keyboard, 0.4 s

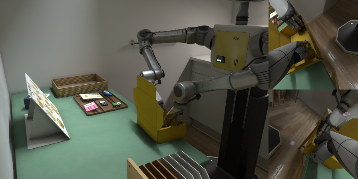R 132 562 1182, 0 100 0, 40 0 -92, 4, tips 17 40 133, 26 60 134, 6 61 133, -11 62 129. L 222 560 967, 19 92 -34, 49 -39 -78, 40, tips 30 -104 101, 29 -155 105, 5 -166 110, -19 -156 105. Base. Camera 1396, 0 33 95, 100 0 0

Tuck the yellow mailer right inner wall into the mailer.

R> d1 f16 x4 thumb 1 -1 1 index -1 -3 -2 ring 0 -1 0 L> x3
